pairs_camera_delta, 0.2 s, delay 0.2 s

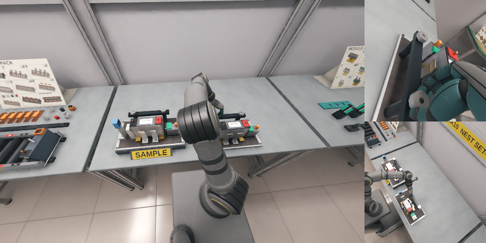R 178 -39 674, -2 62 79, 94 29 -20, 21, tips 11 19 104, 17 54 105, 4 53 105. Base. Head -6 53. Camera 633, 0 -61 -79

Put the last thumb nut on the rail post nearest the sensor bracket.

position x=-1 y=+1 z=+1 rotation rx=-1.4 ry=+35.1 rz=+45.1 grip=-15 thumb thumb_x=+8 thumb_y=+20 thumb_z=-5 index index_x=+0 index_y=-12 index_z=-4 middle middle_x=+0 middle_y=-2 middle_z=-1 | base forward=+0 left=+0 turn_left=+0.0
